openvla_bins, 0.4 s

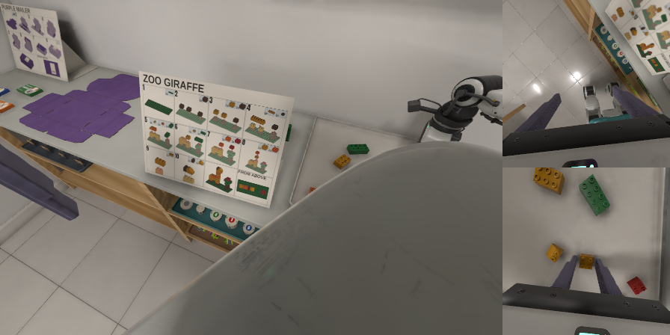R 487 -2 608, 0 62 78, 65 -59 47, 45. L -277 81 200, 0 62 78, 80 -47 37, 128. Base. Head -37 52. Camera 502, 0 -62 -78

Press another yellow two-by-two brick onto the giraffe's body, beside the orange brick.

127 126 126 128 128 128 40 128 128 128 128 128 128 255 128 128 128 128 128
